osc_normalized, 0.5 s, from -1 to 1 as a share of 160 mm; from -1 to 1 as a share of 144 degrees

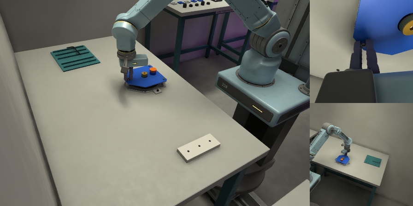R 587 -201 48, 0 1 -100, -95 30 0, 8. Base. Camera 924 502 543, -44 -65 -62, -85 52 6

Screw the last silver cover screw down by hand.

[-0.019, -0.016, -0.001, -0.003, 0.001, -0.444, 1.00, 0.000, 0.000, 0.000]
